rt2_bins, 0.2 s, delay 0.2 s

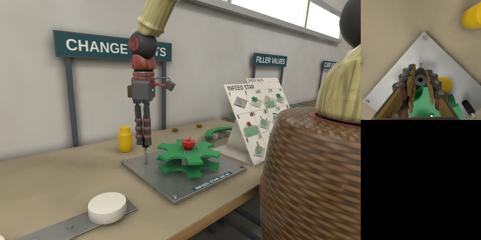R 557 -21 924, 0 0 -100, 34 -94 0, 19. Base. Camera 182 525 1140, 41 -88 -23, -90 -43 2

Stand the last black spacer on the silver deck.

0 128 128 125 128 128 128 233 128 128 128
